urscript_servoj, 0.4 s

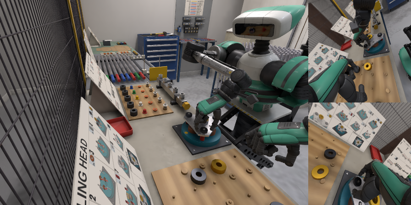R joints 114 -9 -94 88 67 -96 107, 448 173 86, 0 0 -100, 98 -21 0, 27, tips 15 18 124, 15 76 125, 6 43 75, -10 40 66, -22 39 59. L joints 59 101 -39 106 129 -74 -53, 415 390 143, 0 0 -100, -50 86 0, 23, tips 16 -20 106, 17 -73 107, 6 -44 74, -10 -40 67, -22 -39 60. Torso joints 192. Base. Camera 805 591 480, -29 -83 -48, -95 32 1
servoj([1.9822, -0.1493, -1.6487, 1.5305, 1.1757, -1.6697, 1.8656]) # right
rq_move(183) # right
set_thumb([0.015, 0.018, 0.124]) # right
set_index([0.015, 0.076, 0.125]) # right
set_middle([0.006, 0.043, 0.075]) # right
set_ring([-0.010, 0.040, 0.066]) # right
set_little([-0.022, 0.039, 0.059]) # right
servoj([1.0330, 1.7648, -0.6732, 1.8563, 2.2498, -1.2941, -0.9190]) # left
rq_move(193) # left
set_thumb([0.016, -0.020, 0.106]) # left
set_index([0.017, -0.073, 0.107]) # left
set_middle([0.006, -0.044, 0.074]) # left
set_ring([-0.010, -0.040, 0.067]) # left
set_little([-0.022, -0.039, 0.060]) # left
set_torso([0.192])
set_base([0.000, 0.000, 0.0000])

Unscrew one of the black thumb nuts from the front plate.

servoj([1.9437, -0.1618, -1.6149, 1.5700, 1.1410, -1.7265, 1.9003]) # right
rq_move(184) # right
set_ring([-0.010, 0.040, 0.065]) # right
set_little([-0.021, 0.039, 0.059]) # right
servoj([1.0342, 1.7679, -0.6743, 1.8571, 2.2527, -1.2938, -0.9207]) # left
rq_move(192) # left
set_index([0.017, -0.074, 0.107]) # left
set_base([0.000, 0.000, 0.0001])
